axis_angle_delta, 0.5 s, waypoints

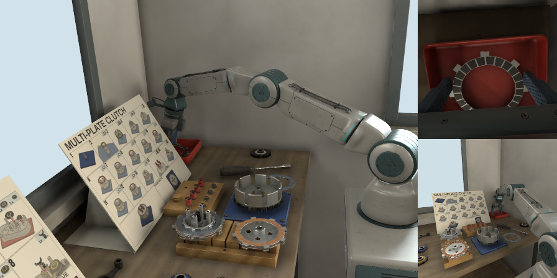R 772 -251 850, 23 0 -97, 2 -100 1, 107. Base. Camera 230 1056 1402, 27 -90 -35, -96 -26 -6

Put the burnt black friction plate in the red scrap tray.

position: -0.1 0.0 -1.3; gripper: 10.2
base: 0.0 0.0 0.0
